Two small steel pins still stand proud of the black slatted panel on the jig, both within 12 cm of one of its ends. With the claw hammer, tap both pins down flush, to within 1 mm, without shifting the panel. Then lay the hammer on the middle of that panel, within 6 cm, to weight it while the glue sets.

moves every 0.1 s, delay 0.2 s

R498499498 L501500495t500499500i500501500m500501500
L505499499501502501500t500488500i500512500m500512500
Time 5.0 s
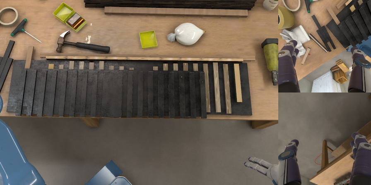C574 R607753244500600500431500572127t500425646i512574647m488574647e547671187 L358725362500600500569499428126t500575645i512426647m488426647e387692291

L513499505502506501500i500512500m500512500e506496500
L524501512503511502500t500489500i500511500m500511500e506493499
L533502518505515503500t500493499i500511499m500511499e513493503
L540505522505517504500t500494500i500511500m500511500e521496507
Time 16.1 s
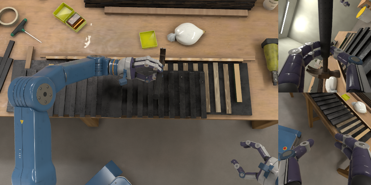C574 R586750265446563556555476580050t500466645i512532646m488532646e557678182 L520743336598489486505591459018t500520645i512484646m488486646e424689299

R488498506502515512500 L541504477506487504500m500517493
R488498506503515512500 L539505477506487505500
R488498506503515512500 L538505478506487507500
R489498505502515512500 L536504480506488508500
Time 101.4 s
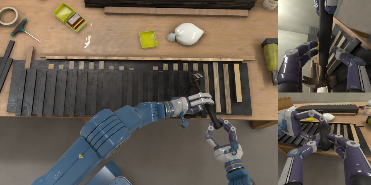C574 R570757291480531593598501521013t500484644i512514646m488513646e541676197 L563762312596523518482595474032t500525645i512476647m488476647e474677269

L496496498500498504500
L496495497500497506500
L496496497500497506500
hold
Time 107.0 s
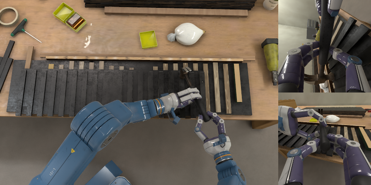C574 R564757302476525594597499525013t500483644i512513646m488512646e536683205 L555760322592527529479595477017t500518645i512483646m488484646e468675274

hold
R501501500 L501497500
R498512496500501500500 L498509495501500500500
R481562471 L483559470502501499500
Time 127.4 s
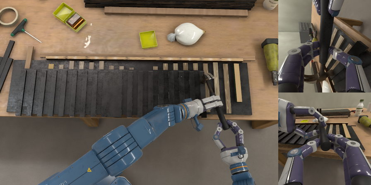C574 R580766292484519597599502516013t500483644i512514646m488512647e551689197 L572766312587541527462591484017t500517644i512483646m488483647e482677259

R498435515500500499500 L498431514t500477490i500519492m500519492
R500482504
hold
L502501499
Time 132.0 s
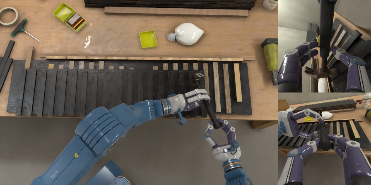C574 R569757291484534592599509514013t500484644i512514646m488512647e537674198 L560762316594524524482595475031t500525645i512476646m488476646e472676271

hold
Lt500498500i500502500m500501500
L500499499t500496500i500504500m500504500
L501499500i500504500
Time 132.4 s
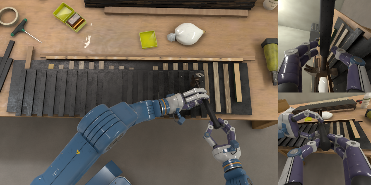C574 R569757291484534593599509514013t500484644i512514646m488512647e537674198 L560762317595520525486596476031t500525645i512476646m488476646e472678273

Lt500496500i500504500m500504500
L500499499t500496500i500504500m500504500
Lt500499500i500504500m500504500
Lt500501500i500499500m500504500
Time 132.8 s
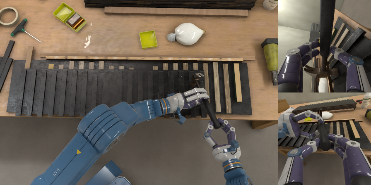C574 R569757291484534592599509514013t500484644i512514646m488512647e537674198 L560762318595520525486596476023t500521645i512481646m488480646e472679273

Rt500521491i500475487m500486494 Lt500498500i500501500m500501500
Lt500487496i500508497m500507498
Lt500478491i500516494m500514495
Lt500475488i500519492m500518492
Rt500519492i500478489m500487495
Rt500509497i500489496m500494498 Lt500476488i500520492m500519492
Rt500499500i500501500m500501500 Li500519493m500518493
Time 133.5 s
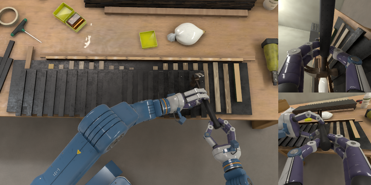C574 R569757291484534592599509514013t500483644i512514646m488512647e537674198 L560762318595520525486596475018t500518645i512482646m488483646e473679272

Rt500497500i500502500m500502500
Rt500496500i500504500m500504500
Rt500486500i500514499m500517499
Rt500483501i500515500m500517499
Rt500490500i500511500m500512499
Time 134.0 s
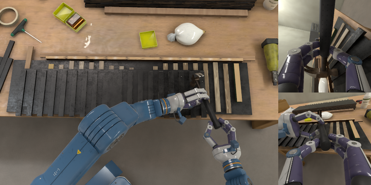C574 R569757291484534593599509514019t500480644i512517646m488515647e537674198 L560762318595520525486596475018t500518645i512483646m488483646e473679272

Rt500498501m500505500
hold
hold
R498498498t500501500
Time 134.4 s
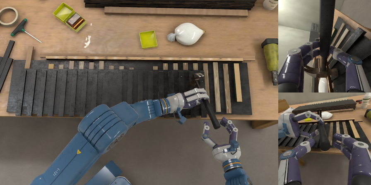C574 R569757291484534593599509514046t500467645i512530646m488530646e537674198 L560762318595520525486596475018t500518645i512483646m488483646e473679273

R498498497
R499498493
R501497487
R504495480 L499495498
R506493474 L499490498
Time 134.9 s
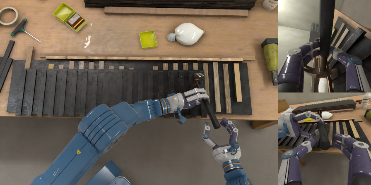C574 R569757291484534593599509514045t500469646i512530646m488530647e537673197 L560762318595520525486596475018t500518645i512483646m488483646e473679273

R508491470 L497483498500501501500
R508489466 L494478499500502501500
R509485465 L485478501500507502500
R509483464 L475485503500512504500
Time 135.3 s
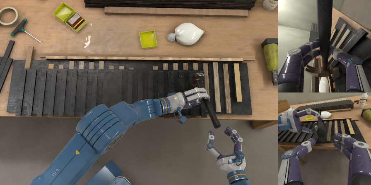C574 R572755281484534593599509514045t500469646i512530646m488530647e542669190 L560759318595521524485596475017t500518645i512482646m488484646e471676272

R509482464 L466489505500516505500
R510481464 L462492506500518506500
R509484469 L461493506500518506500
R507487475 L460493507500518507500
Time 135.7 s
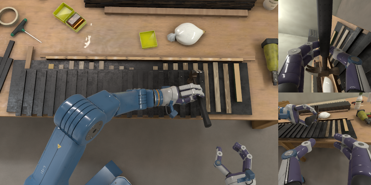C574 R576748266484534593599509514045t500469646i512530646m488530647e549663173 L552753318596525509477595477017t500518645i512482646m488484646e457671279

R504492484 L457494508500518508500
L454494508500518508500
L450495508500518508500
L448495508500517509500
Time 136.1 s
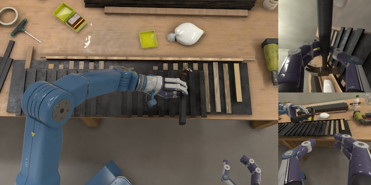C574 R579743257484534593599509514045t500469646i512530646m488530647e553661158 L537751321593534484464592483017t500518645i512482646m488484646e437673288

L445496508501516510500
L443496507501514511500
L440497507500512511500
L440498507500509511500
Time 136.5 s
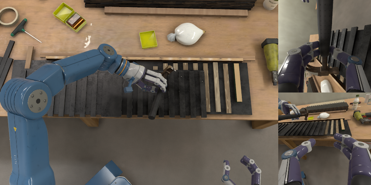C574 R579743257484534593599509514045t500469646i512530646m488530647e553661158 L517750324582544462451587493017t500518645i512482646m488484646e422677292

L440499506500506511500
L440500505499504511500
L440501504499502510500
L441502504499500510500
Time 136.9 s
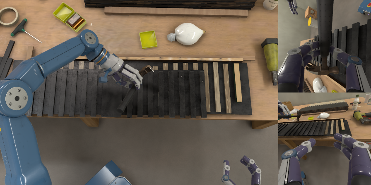C574 R579743257483534593599509514045t500469646i512530646m488530647e553661158 L493750327569555452438579501017t500518645i512482646m488484646e408681293

L448501503499499509500
L458500501498499507500t500476489m500519491
L473499498499500504500
hold
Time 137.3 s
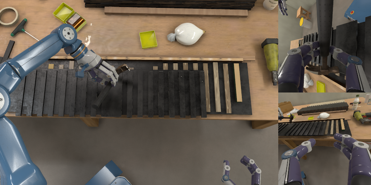C574 R579743257483534593599509514045t500469646i512530646m488530647e553661158 L471752331561562450428570500017t500518645i512482646m488484646e392688292

hold
L495497495500500501500
hold
hold
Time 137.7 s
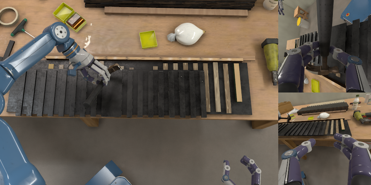C574 R579743257484534593599509514045t500469646i512530646m488530647e553661158 L466753332558563449426567499017t500518645i512483646m488484646e389691292

hold
hold
R501499497
hold
hold
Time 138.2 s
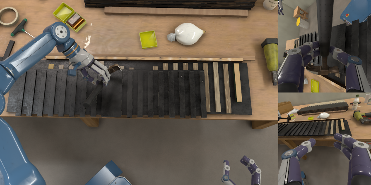C574 R579743256484534593599509514045t500469646i512530646m488530647e553661158 L466753331558564449426567499017t500518645i512483646m488484646e389691292

hold
L498506494506501505500
L501515491512503510500
L503516488514504512500
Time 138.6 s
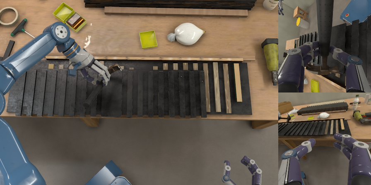C574 R580743256484534593599509514045t500469646i512530646m488530647e553661158 L466753331558564449426567499017t500518645i512483646m488484646e389691292

L502513487514504512500
L500509487513504512500
L499508488513504512500
R499498498 L499507489513504512500
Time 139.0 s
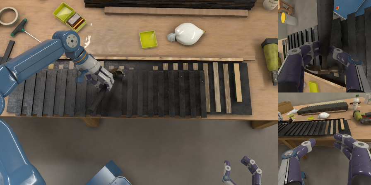C574 R580743256484534593599509514045t500469646i512530646m488530647e553661158 L468760329546578457418556512017t500518645i512483646m488484646e391686290

L499508489514503513500
L499508489513503513500
L498509489513503512500
L498510491513503512500
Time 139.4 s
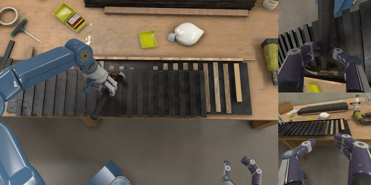C574 R580743256484534593599509514045t500469646i512530646m488530647e553661158 L469765326527593474410534528017t500518645i512483646m488483646e395679288

R499499498 L497510492513503512500
L498509493511502511500
L498508494509501509500
L497506495506500506500
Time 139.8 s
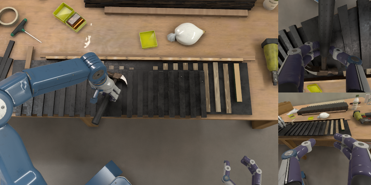C574 R580743256484534593599509514045t500469646i512530646m488530647e553661158 L470770324509599491408512537017t500518645i512483646m488483646e404671285

L497503497504500503500
L496500498
hold
L496498498500499499500
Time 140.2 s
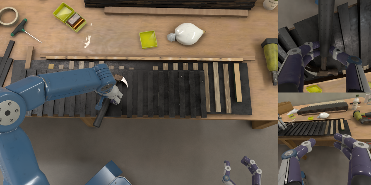C574 R580743256484534593599509514045t500469646i512530646m488530647e553661158 L470773323499600501408498538017t500518645i512482646m488483646e412666283

hold
hold
hold
hold
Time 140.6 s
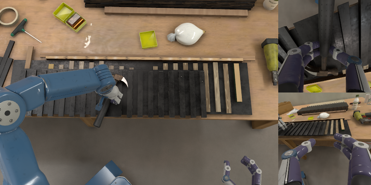C574 R580743256484534593599509514045t500469646i512530646m488530647e553661158 L470773323499600502408499538017t500518645i512482646m488483646e412666283

L495499498
L495499499
hold
Lt500477489m500520490
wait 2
L496499498t500488496i500510497m500511496
L496500498t500500501i500501500m500500501
Lt500502500i500498500m500498500
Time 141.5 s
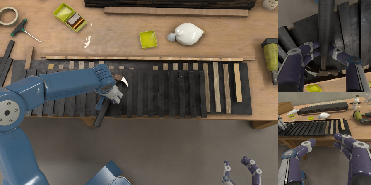C574 R580743256484534593599509514045t500469646i512530646m488530647e553661158 L470773323499600502408499538017t500517645i512482646m488483646e412666283

Lt500504500i500496500m500496500
Lt500510499i500490499m500490499
Lt500514500i500488500m500488500
Lt500510500i500491500
